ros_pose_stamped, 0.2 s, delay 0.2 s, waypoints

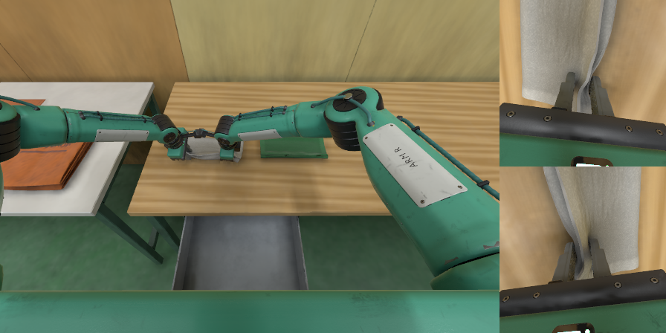R 706 87 821, 33 9 -94, 94 -5 33, 21. L 711 246 819, 32 -11 -94, -94 5 -33, 22. Base. Head 0 52. Camera 132 2 1486, 61 0 -79, 0 -100 0
right_pose: {position: {x: 0.7059, y: 0.0871, z: 0.8211}, orientation: {x: 0.709, y: 0.684, z: 0.153, w: 0.084}}
right_gripper: {position: 0.0212}
left_pose: {position: {x: 0.7111, y: 0.2464, z: 0.8191}, orientation: {x: -0.672, y: 0.720, z: -0.153, w: 0.079}}
left_gripper: {position: 0.0219}
base: {forward: 0.0000, left: 0.0000, turn_left: 0.000}
head: {pan: -0.001, tilt: 0.907}

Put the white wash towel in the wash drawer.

right_pose: {position: {x: 0.7092, y: 0.0868, z: 0.8219}, orientation: {x: 0.695, y: 0.677, z: 0.198, w: 0.136}}
right_gripper: {position: 0.0045}
left_pose: {position: {x: 0.7143, y: 0.2467, z: 0.8190}, orientation: {x: -0.659, y: 0.713, z: -0.201, w: 0.129}}
left_gripper: {position: 0.0046}
base: {forward: -0.0006, left: 0.0000, turn_left: 0.000}
head: {pan: -0.003, tilt: 0.907}
